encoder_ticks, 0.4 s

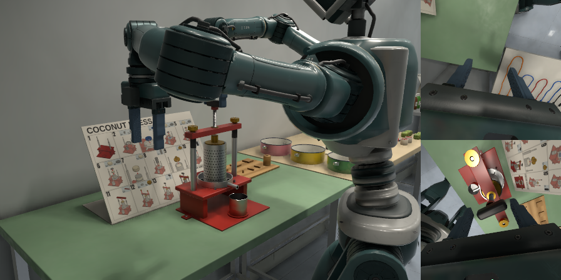R joints 121 27 -103 102 -63 86 12, 414 -74 335, 0 0 -100, 85 -53 0, 72. L joints 115 66 -101 113 -76 97 -64, 400 300 302, 0 0 -100, -94 35 0, 70. Torso joints 435. Base. Camera -38 929 485, 41 -88 -24, -91 -42 0
3425,2353,873,3204,1333,3030,2190,72,3359,2798,897,3334,1183,3151,1323,70,435,0,0,2048

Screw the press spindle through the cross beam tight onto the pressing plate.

3362,2363,947,3206,1286,3078,1660,72,3358,2798,897,3334,1182,3149,1323,70,436,0,0,2048
